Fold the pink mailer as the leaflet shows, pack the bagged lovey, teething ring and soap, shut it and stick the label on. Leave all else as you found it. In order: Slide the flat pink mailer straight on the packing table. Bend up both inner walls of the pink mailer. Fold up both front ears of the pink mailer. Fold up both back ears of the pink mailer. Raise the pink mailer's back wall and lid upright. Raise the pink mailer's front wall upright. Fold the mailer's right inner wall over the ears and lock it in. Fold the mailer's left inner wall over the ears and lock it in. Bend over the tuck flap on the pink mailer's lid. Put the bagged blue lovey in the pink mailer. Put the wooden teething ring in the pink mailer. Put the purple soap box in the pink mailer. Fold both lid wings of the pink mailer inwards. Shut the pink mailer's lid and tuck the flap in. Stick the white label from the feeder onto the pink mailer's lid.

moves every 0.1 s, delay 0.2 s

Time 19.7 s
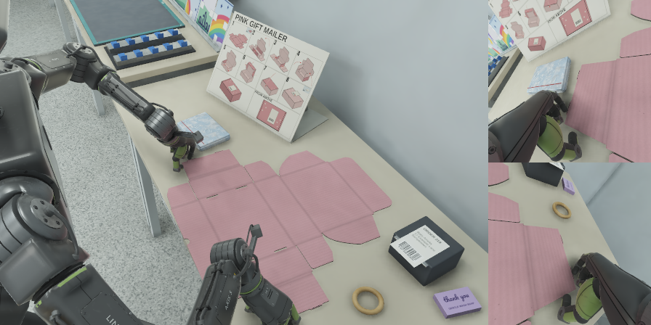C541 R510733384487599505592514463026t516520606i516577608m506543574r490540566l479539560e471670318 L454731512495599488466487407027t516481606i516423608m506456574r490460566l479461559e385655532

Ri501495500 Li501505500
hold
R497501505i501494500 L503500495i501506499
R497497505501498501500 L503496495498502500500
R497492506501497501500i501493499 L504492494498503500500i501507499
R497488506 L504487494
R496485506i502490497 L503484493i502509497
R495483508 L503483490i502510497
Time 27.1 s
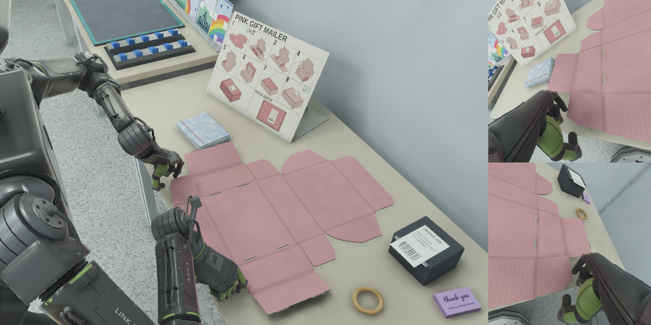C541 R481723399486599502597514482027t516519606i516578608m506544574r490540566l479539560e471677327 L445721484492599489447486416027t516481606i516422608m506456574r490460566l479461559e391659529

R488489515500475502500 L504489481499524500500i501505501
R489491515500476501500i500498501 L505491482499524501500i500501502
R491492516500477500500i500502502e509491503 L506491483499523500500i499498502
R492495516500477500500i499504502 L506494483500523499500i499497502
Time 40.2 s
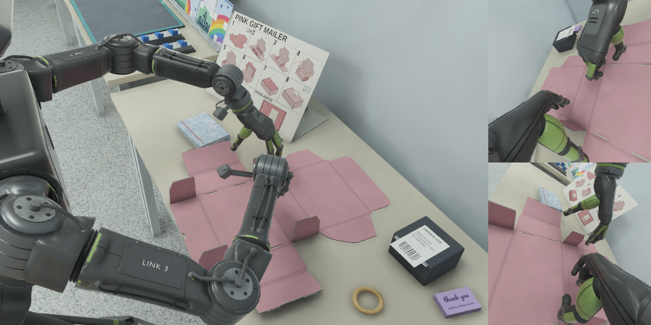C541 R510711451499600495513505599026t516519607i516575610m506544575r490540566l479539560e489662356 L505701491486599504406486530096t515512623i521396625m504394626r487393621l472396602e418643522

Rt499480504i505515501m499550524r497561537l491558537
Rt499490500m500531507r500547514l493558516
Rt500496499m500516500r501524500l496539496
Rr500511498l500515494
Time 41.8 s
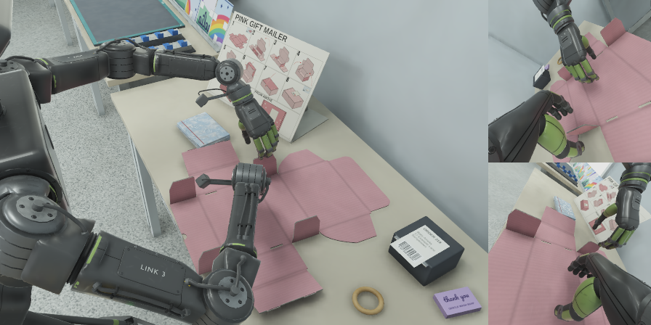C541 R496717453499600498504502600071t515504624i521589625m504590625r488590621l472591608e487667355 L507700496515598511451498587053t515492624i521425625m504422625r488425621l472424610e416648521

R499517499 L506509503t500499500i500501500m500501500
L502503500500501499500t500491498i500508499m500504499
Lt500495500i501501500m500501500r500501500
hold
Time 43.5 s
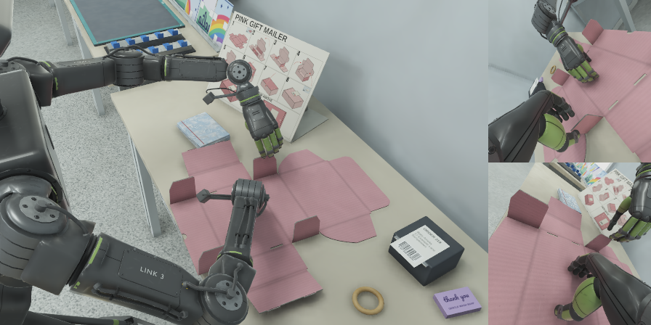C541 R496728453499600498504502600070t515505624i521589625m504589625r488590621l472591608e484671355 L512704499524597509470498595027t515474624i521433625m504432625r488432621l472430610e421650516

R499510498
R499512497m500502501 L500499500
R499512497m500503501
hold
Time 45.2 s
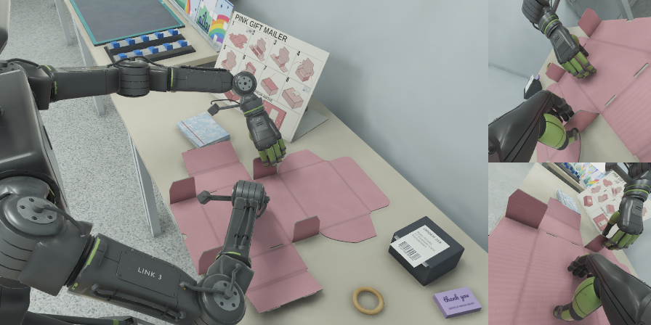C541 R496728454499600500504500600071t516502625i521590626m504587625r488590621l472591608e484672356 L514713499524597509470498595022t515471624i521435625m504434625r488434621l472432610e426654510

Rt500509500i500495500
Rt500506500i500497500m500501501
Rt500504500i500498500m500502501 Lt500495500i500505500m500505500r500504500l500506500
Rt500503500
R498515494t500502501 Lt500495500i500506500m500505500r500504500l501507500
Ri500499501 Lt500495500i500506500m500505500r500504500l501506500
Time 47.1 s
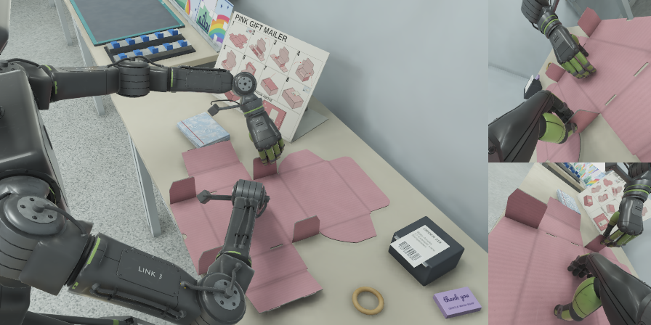C541 R496729454499600500504500600069t516504624i521589625m504586624r488590621l472591608e484672356 L514713499524597509470498595000t516460624i522447626m505448624r488450622l472451609e426654510

L493495497501500499500
Rt499501500 L490494496501500497500e485498515
R498515494 L485493494501500497500
L482493493501500497500
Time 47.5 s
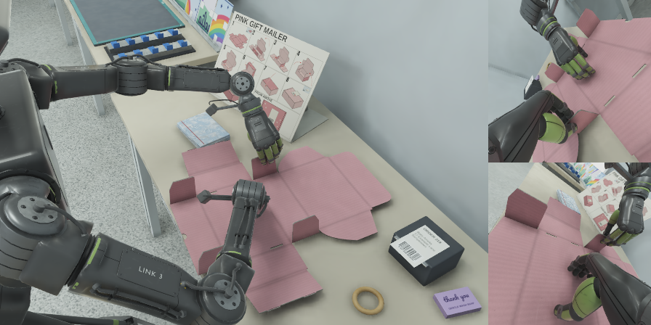C541 R496729454499600500504500600069t516504624i521589625m505586624r488590621l472591608e484672356 L513712499525596511470497595000t516460624i522447626m504448624r488451622l472451609e423654513

L480495491501500496500
L478496490501500496500
L477499489501500497500
L477503488502500497500
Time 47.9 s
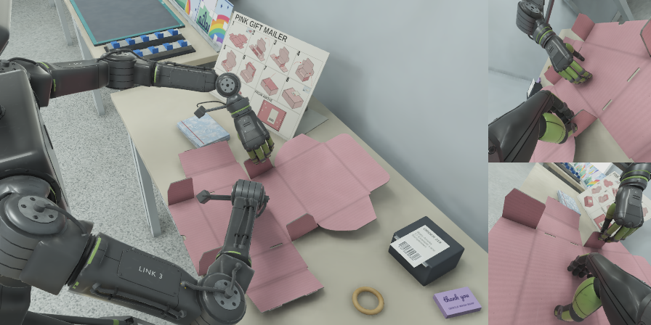C541 R496729455499600500503500600069t515504624i522589625m505586624r488590621l472591608e484672356 L507710497531594513470497595000t515460624i522447626m504449624r488451622l472451609e413654521

R501515494498501500500 L477507489502500496500m500504498
L477511489501500496500e479502509
L479515490501501497500
L481518491501501498500
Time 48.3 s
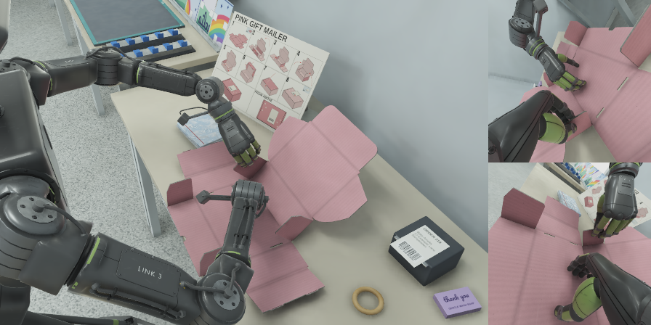C541 R496729454499600500503500600069t515503624i522589625m505587624r488590621l472591608e484672356 L498710493539591517469496595000t514460624i522447626m504449624r488451622l472451609e403655526

L485519493501500498500
L489519496501500499500t506471486i498520491r501505497
L492518497501500499500
L494516499
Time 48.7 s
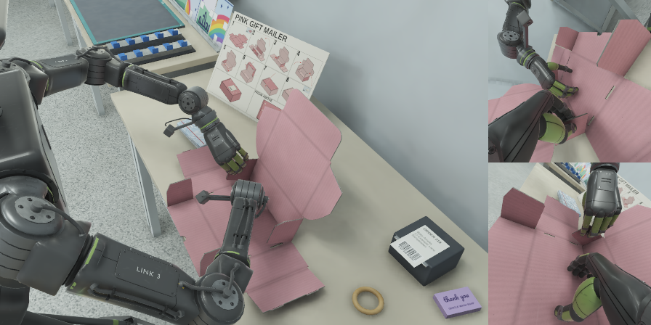C541 R496729454499600500503500600069t515504624i522589625m505587624r488590621l472591608e484672356 L491715490545587518469496595000t514460624i522447626m504448624r488451622l472451609e396656529

L497514500500500501500
L500511502500500500500m501504499r501504498
R502516494 L501510502
L501508503
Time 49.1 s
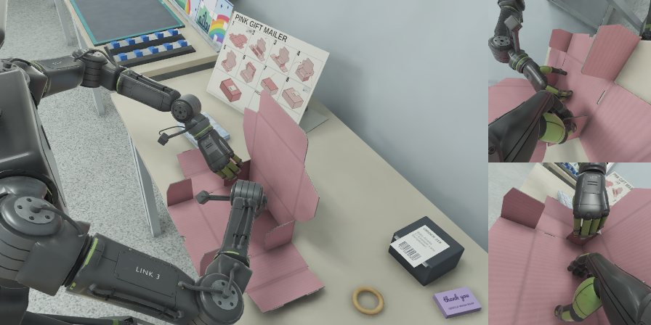C541 R495729454500600500503500600069t514504624i522589625m505587624r488590621l472591608e484672357 L488718488547586519469496595000t514459624i519447626m504448624r488451621l472451609e393658529

hold
hold
hold
L502508503
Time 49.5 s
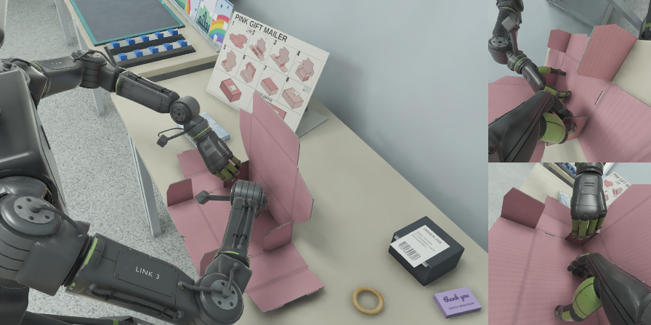C541 R495729454500600500503500600069t514504624i522589625m505587624r488590621l472591608e484672357 L488719488548586519470496595000t515459624i519446626m505448625r488450621l472451609e392658529

L502509503t505473487r500503498
L503509503
L504508503
L503509503
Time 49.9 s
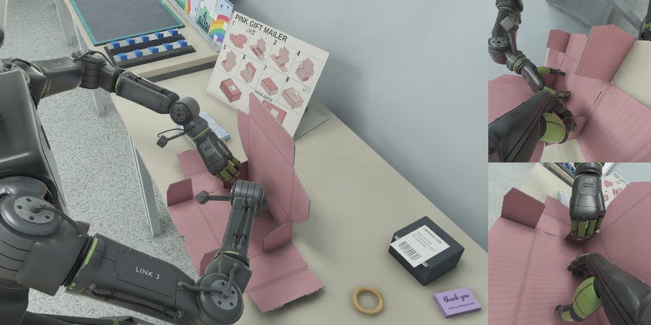C541 R495729454500600500503500600069t514504624i522589625m505587624r488590621l472591608e484672357 L488720488548586519470496595000t515459624i519446626m505448625r488450621l472451609e392658529

hold
Li500521490r501502499
hold
L503509503
hold
R501497500499500500500t501506501i499494501m499496501r500490500l501491501
R499486497498501501500t501519500i499488500m499492500 L502510503
R496473492500500499500t502531496i499483499m500488499l500494500 Lt503472486i497519492m500506497r500501500
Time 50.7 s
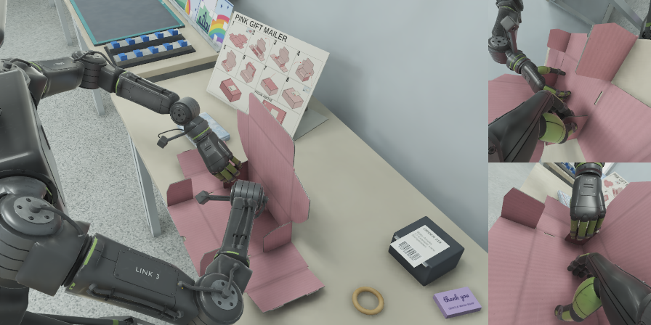C541 R495729454500600500503500600069t514504624i522589625m505587624r488590621l472591608e484672357 L488720488548586519469496595000t516459624i522447626m505448625r488450620l472451609e393659529

R491464482502495494500t503536491i499480497m500487498r500495500l500495500
R491470483502494493500t499499501i500495501m500494501r500491500l500492500 L500510502
R496487492t498491503i501499501m500492501r500488500l500489500
R500498499500499500500t498488504i501500501m500497501r500495500l500496500 L500509502
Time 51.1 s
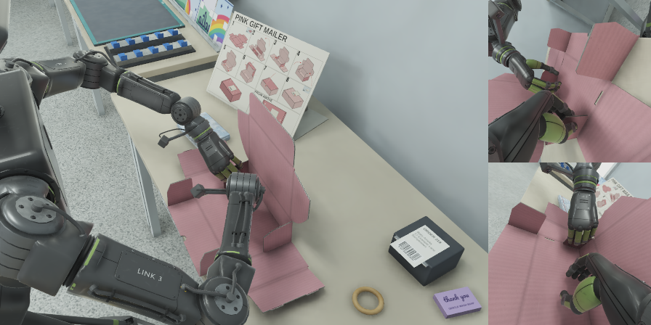C541 R494718450503600500500500600023t517535621i520570624m504576624r488580621l473581609e486668351 L488720488548586519469497595000t517459624i524446627m505448625r488450621l472451609e392658529

Ri500497500m500495500r500496500l500496500
Rt501510498i499494499m500498499 L500510502
Rt500500501i500499500m500498500
R500499500t500498500
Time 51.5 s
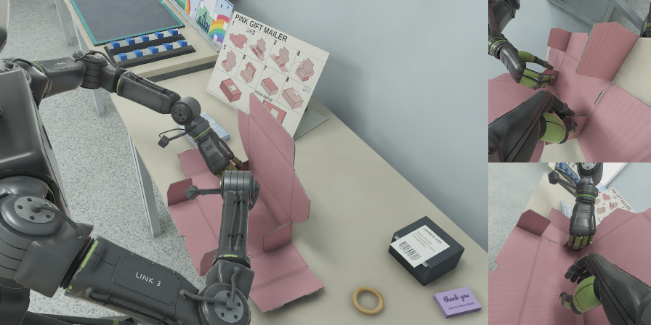C541 R493715448506600501498499600028t515526624i521568625m504569625r488570621l473572609e486667348 L488720488548586519469497595000t517459624i524446627m505448625r488450621l472451609e392658529

R498493499501499499500t500495501 L500509502
R496485497503497497500t500498500
R491478482504491490500
R486475466505486482500
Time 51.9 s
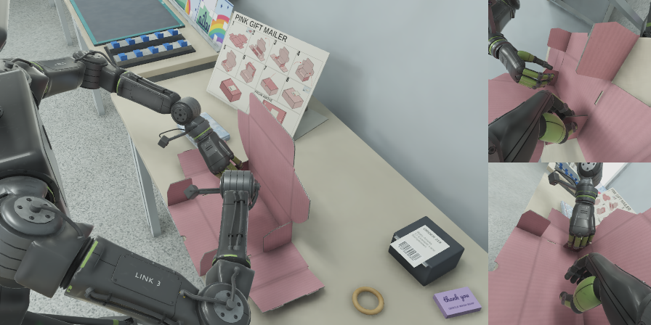C541 R492714448507600502497498600025t515527624i521567625m504567625r488568621l473570609e486667348 L488720488548586519469497595000t517459624i524446627m505448625r488450621l472451609e392658529

R483482458504484477500
R483493457503485476500
R482499457502485474500
R483502459502485473500
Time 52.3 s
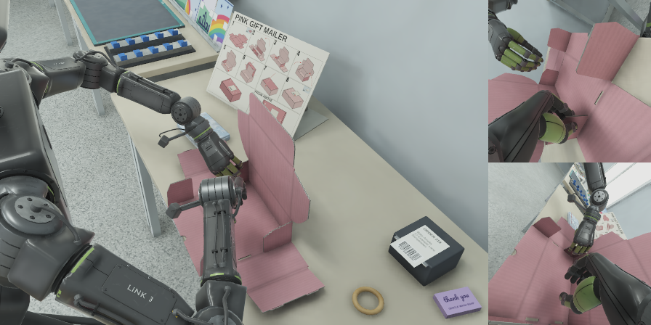C541 R488704436530595512478495597026t515526624i521567625m504567625r488568621l473570609e484662332 L488720488548586519469497595000t517459624i524446627m505448625r488450621l472451609e392658529

R487507469501489479500
R493512482500494487500
R497510493500497494500
L500510502
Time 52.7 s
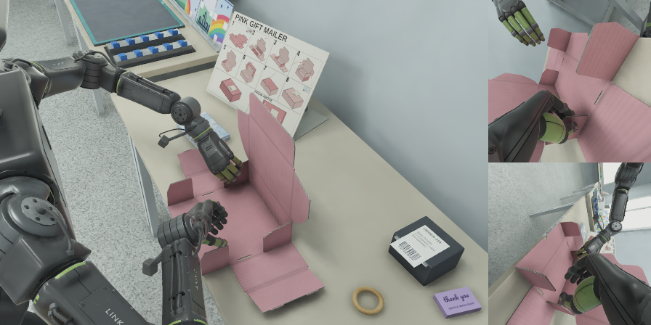C541 R482704419559577524458504591026t515526624i521567625m504567625r488568621l473570609e474659312 L488720488548586519469496595000t517459624i524446627m505448625r488450621l472451609e393658529

hold
hold
hold
hold
R501500501
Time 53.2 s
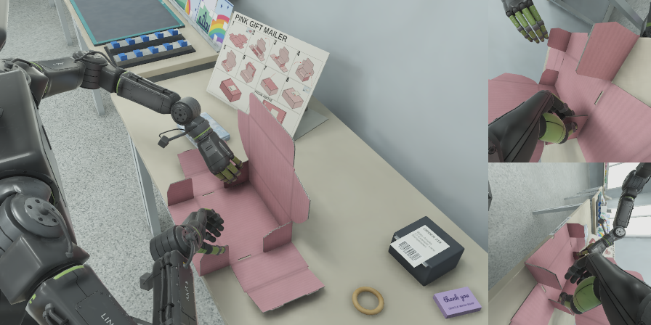C541 R481707417562574526456506590026t515526624i521567625m504567625r488568621l473570609e472659310 L488720488548586519469496595000t517459624i524446627m505448625r488450621l472451609e392659529

R502501502
hold
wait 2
R501505500t500503500i500499500r500498500l500498500
R502511500500499500500t501509498i500496499m500498499
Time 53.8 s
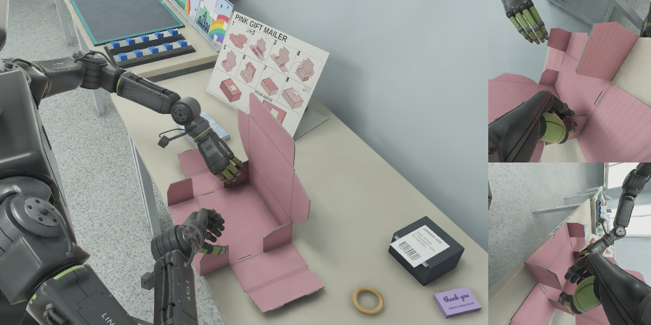C541 R481707418562574526456506590026t515526624i521567625m504567625r488568621l473570609e472659311 L488720488548586519469496595000t517459624i524446627m505448625r488450621l472451609e392659529

R502514500500498500500t500504499i500498500m500499500
R502514500500498500500t500508498i500496499m500497500
R502514499500498500500t500499500i500501500m500501500
R501512499500498500500t500495501m500500501
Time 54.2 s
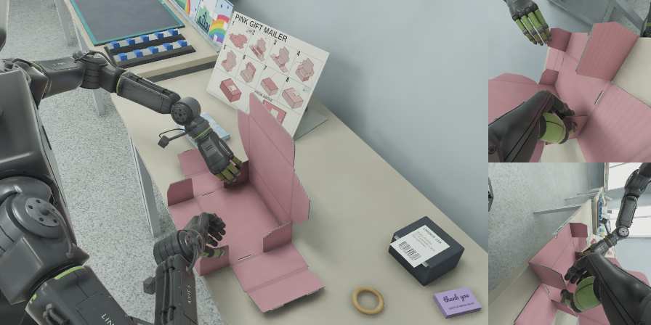C541 R482711418562574527455506589018t516532623i521564625m504566625r488566621l472568609e471660310 L488720488548586519469496595000t517459624i524446627m505448625r488450621l472451609e392659529

R501507500i500502501
hold
hold
R501500500
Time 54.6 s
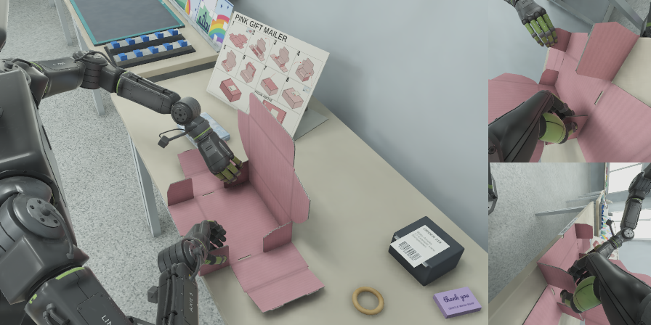C541 R482716417561574528453506588021t515530624i521565625m504566626r488566621l472568609e471661310 L488720488548586519469496595000t517459624i524446627m505448625r488450621l472451609e392659529

Rt500504501i500495500m500494500r500495500l500495500
hold
Rt500505500i500494500m500494499r500495500l500494500
Rt500506500i500494500m500494500r500495500l500494500
Rt500505500i500494500m500494500r500495500l500494500
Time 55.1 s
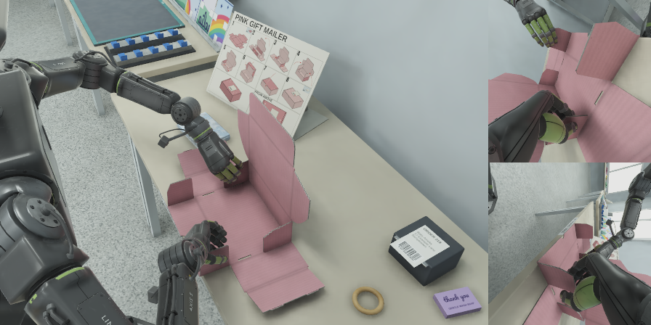C541 R482716417561574528453506588015t515531625i521562626m504561626r488562621l472564609e471661310 L488720488548586519469496595000t517459624i524446627m505448625r488450621l472451609e392659529

Rt500505500i500494500m500494500r500495500l500494500
Rt500505500i500494500m500495500r500495500l500494500
Ri500498500r500495500
Rt501512496i499493497m500497498r500493500l501494500
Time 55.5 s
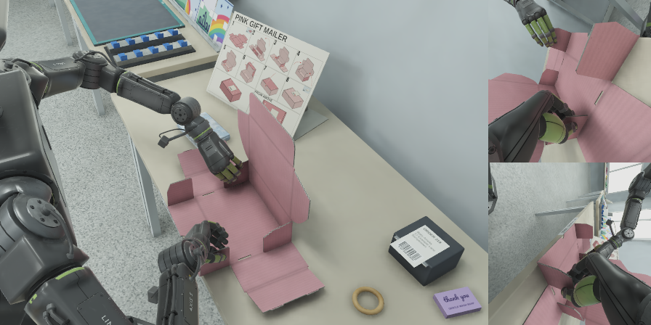C541 R482716417561574528453506588003t515537625i521555626m504554626r488556622l472557610e471661310 L488720488548586519469496595000t517459624i524446627m505448625r488450621l472451609e392659529

Rt502523490i499487494m500495496r500494500
Rt504532483i498484491m501493495
R501501501t503531484i498485492
R501502501499500501500t503531485i498481491m501492497r501495498
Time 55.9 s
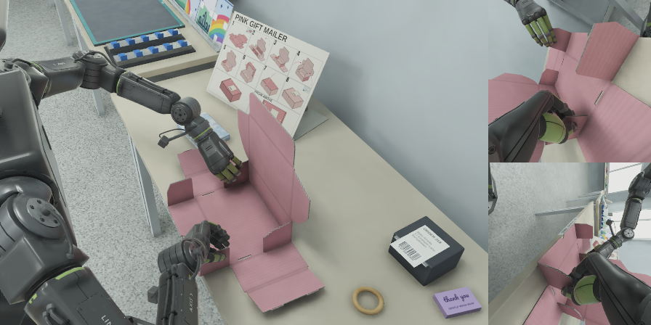C541 R482716417561574528453506588000t516539625i521552626m504551625r487549622l472550610e471661310 L488720488548586519469496595000t517459624i524446627m505448625r488450621l472451609e392659529

R501503501499500502500r501494497
R502504502498500505500m500491496
R505504503495500510500
R509503504492500515500
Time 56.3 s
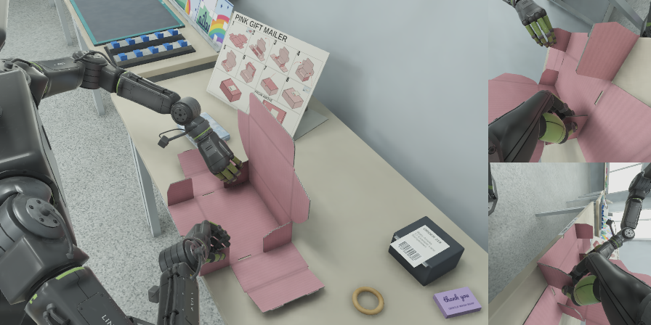C541 R482716417560575528452506588000t516540624i520552626m505551625r487548622l473549610e471661310 L488720488548586519469496595000t517459624i524446627m505448625r488450621l472451609e393659529

R514503507490501520500
R517503509489501523500i498483492m500493497r501497499
R520504510488501524500
R521506511489500524500 L500511502
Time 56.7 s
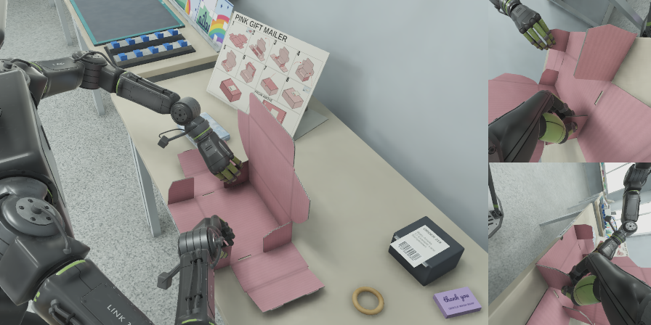C541 R484715419544587521451504587000t516539624i521552626m505550624r487547621l473549610e478656316 L488720488548586519469496595000t517459624i524446627m505448625r488450621l472451609e393659529

R521508512491500520500
R520510511493500514500
R519512509m500491495r501495498
R518514508499500502500
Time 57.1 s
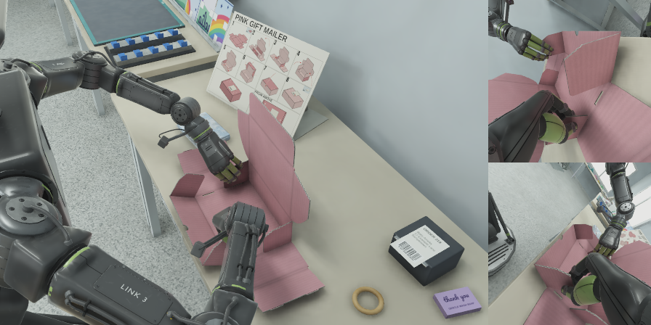C541 R491715423514599507450501587000t517540624i522552626m505551625r487548622l473549610e487652328 L488720488548585519469497595000t517459624i524446627m505448625r488450621l472451609e393659529

R516517506i497482492m499488494r501497498e502505511
R514518505501501498500 L500510502
R511518504501501496500
R509518503502500496500
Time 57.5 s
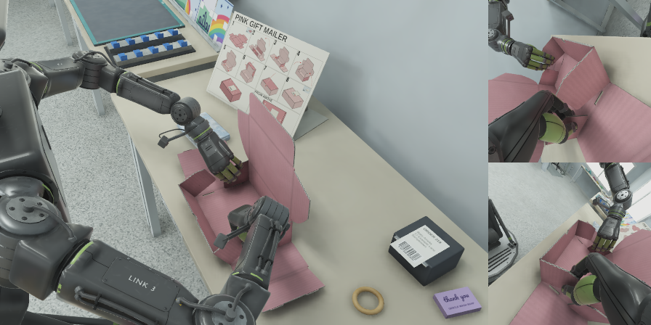C541 R497719426508600504450500587000t517541624i522552626m504553626r488543620l473549610e489654335 L488720488548586519469497595000t517459624i524446627m505448625r488450621l472451609e393659529

R507516503i500481491m504487492
R505513502500500498500
R503509501
R502507501
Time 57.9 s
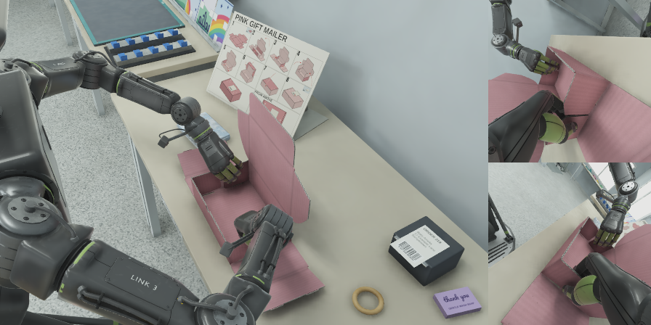C541 R501725428511599506450500587000t516541624i519552626m501553627r488544620l473549610e488657337 L488720488548586519469496595000t517459624i524446627m505448625r488450621l472451609e392659529

Rt503529486m504486492
hold
hold
R502507500
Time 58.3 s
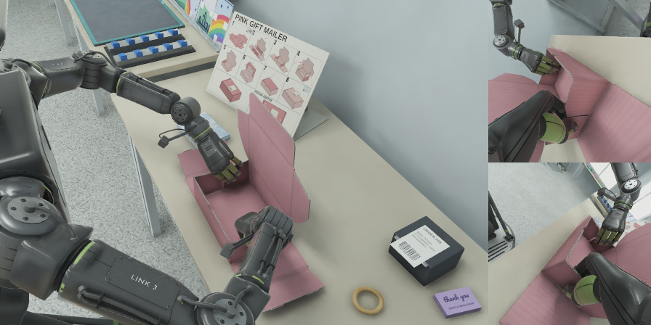C541 R501726428512599506450501587000t516541624i519552626m503552626r488544620l473549610e488658338 L488720488548586519469496595000t517459624i524446627m505448625r488450621l472451609e393659529

Ri500482492m498487493 L500510502501500501500
L499511501505500496500
L498512500509501491500
L498512501511502489500
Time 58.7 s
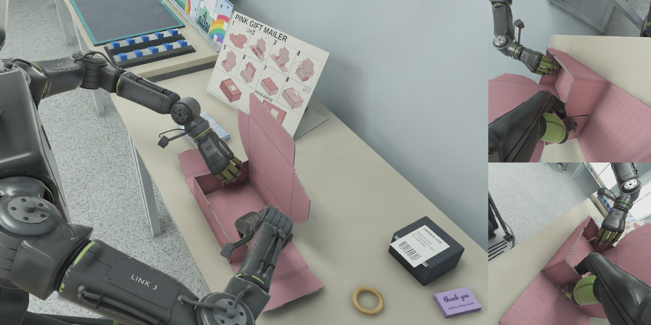C541 R501726428512599506450501587000t517540624i520552626m508552626r488544620l473549610e488658338 L488720488549585519469496595000t517459624i524446627m505448625r488450621l472451609e392659529

L498511501511501489500
R501507499 L499511501511501488500
Ri498483493m496486492 L499511501511501488500
L499510501512501488500
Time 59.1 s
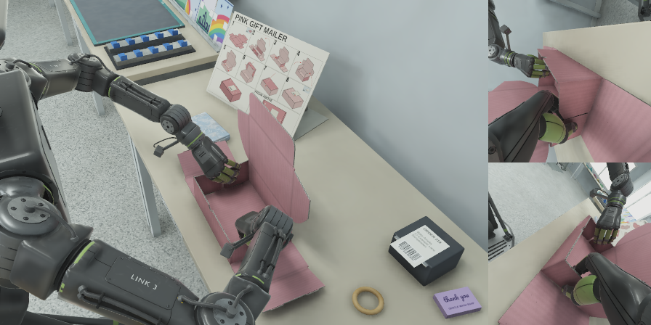C541 R502726428513599506450501587000t517540624i522552626m509552626r488544620l473549610e488658338 L488720488562572530469488594000t517459624i524446627m505448625r488450621l472451609e388661529

L499510502511501489500
Ri501482492 L500509502507501493500
hold
hold
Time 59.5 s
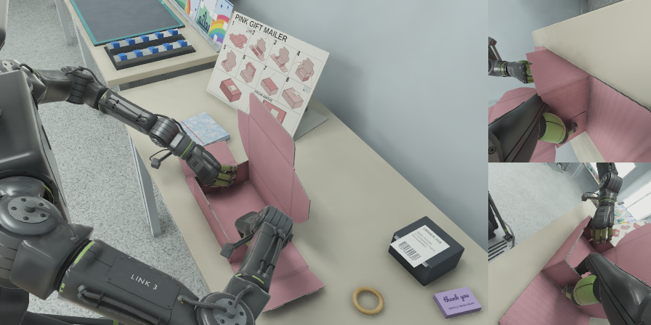C541 R501726428512599506450501587000t517540624i518551626m508551625r488544620l473549610e488658338 L488721488575554538467481593000t517459624i524446627m505449624r488451620l472451609e381670526

L500509505
hold
Rm496486491
R501506499t501523490i498486494m496487492
R501504500500500500500t500508497i499495498m499496498
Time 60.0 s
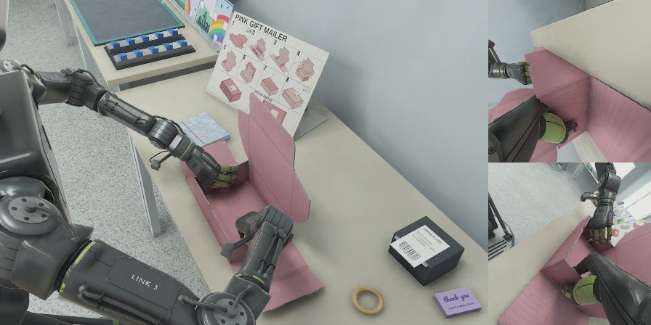C541 R502726428513599506450501587000t518540624i522551626m509551626r488544620l473549610e488658338 L488721487575554538467480592000t518460624i525446627m505449624r488451620l472451609e381670525

R501501501t500499500i500501500m501501500r500501500l500501500
R501499501t500497500i501503500m501503500r500504500l500504500
R501498502t500496500i501507501m502505500r500506500l499505500
R500493502t498484500i500517500m501513500r499519501l499521500
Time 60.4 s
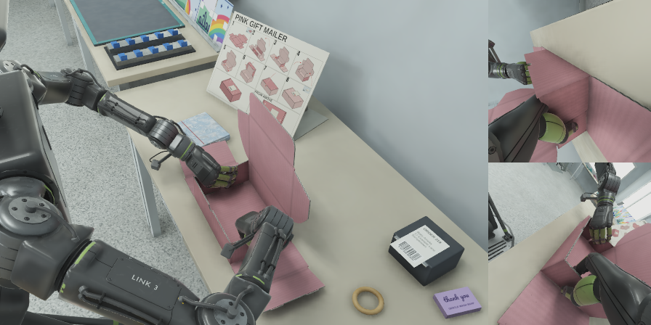C541 R502726429512599507450500587000t518538625i521552626m508553626r488544620l473549610e488658338 L488721487575554538467480592000t518460624i525446627m505449624r488451620l472451609e381670525

R499487502t498473500i501524500m500523501r499531502l500528500
R499478502t498479500i500519500m498518500r500525502l500523500
R499470502i500515499m496512499l500515499
R498465501i499507499m497507498r500508500l501507499e505482495
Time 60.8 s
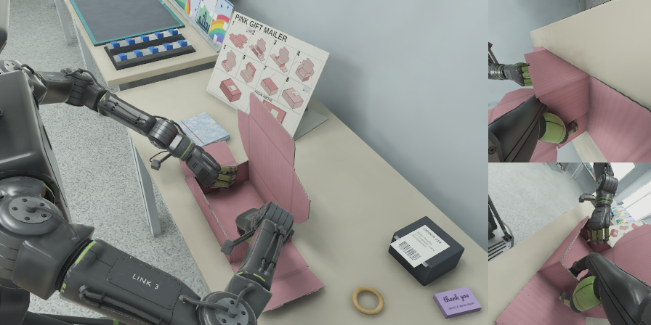C541 R502722429513599506450501587041t516517625i522572626m510573627r487570622l472575610e489656337 L488721487575554538467480592000t518460624i525446627m505449624r488451620l472451609e381670525

R497463499i499504499m497504499e504481494
R496464496m498502500r500504500e502483492
R496468493500503500500
R497479482499515502500
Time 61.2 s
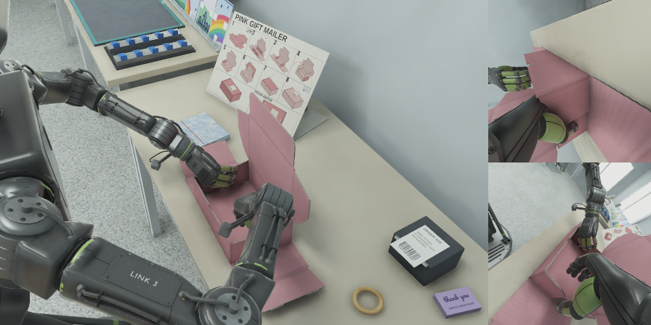C541 R501709429513599506450501587056t515511625i522582625m506582625r487581622l473585609e490650335 L488721487575554538467480592000t518460624i525446627m505449624r488451620l472451609e381670525

R498488471497529503500
R499493467497536503500
R499494469497537504500
R500496472497536505500
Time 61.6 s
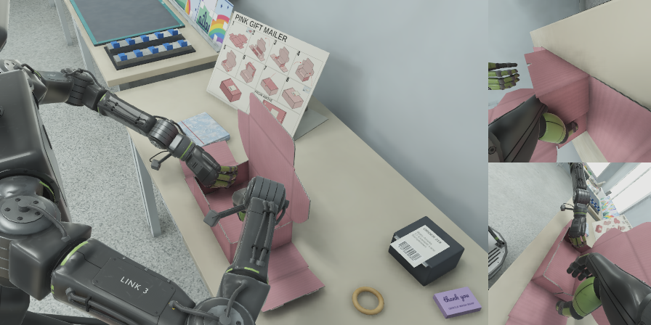C541 R500699421512599501471502596057t515511625i521583625m504582626r487582622l473585609e488644325 L488721487575554538467480592000t518460624i525446627m505449624r488451620l472451609e381670525

R501497475497536505500
R502499478496537505500
R503501480496537506500
R503502482496536506500
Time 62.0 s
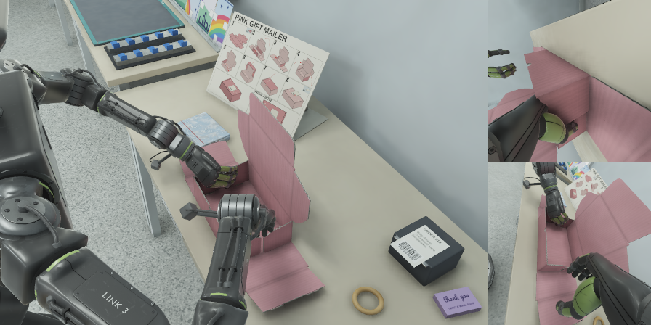C541 R500697407504600492526506596057t515511625i521583625m504582626r487582622l473585609e481641313 L488721487575554538467480592000t518460624i525446627m505449624r488451620l472451609e381670525

R503503484496536507500e502497502
R503505485496536508500e503500504
R504506486496536508500e504503506
R505508486496535509500
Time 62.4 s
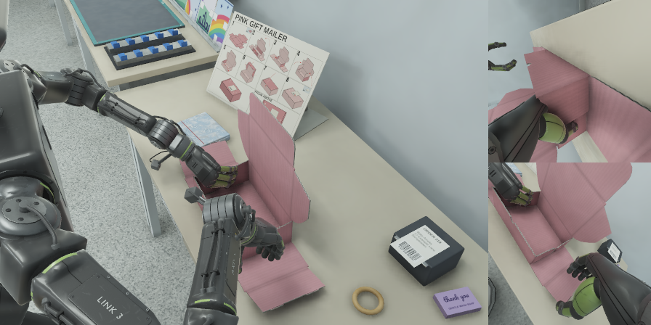C541 R500698398489599488572516568057t515511625i521583625m504582626r487582622l473585609e480640311 L488721487575554538467480592000t518460624i525446627m505449624r488451620l472451609e381670525

R506509485497535510500
R508514484498535511500
R510521485499534512500
R513531485501534513500
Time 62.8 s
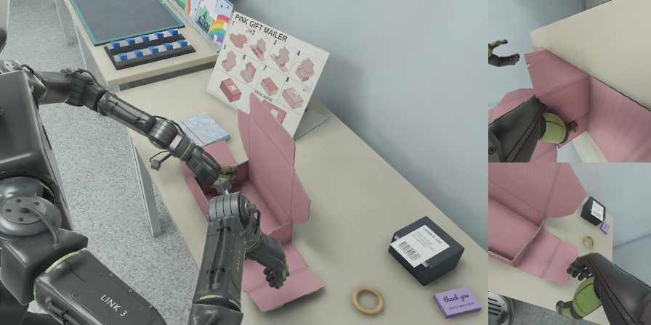C541 R501701391470595494593530520057t515511625i521583625m504582626r487582622l473585609e481642313 L488721487575554538467480592000t518460624i525446627m505449624r488451620l472451609e381670525

R514537485502531513500
R509525491502519508500
R503508498
hold
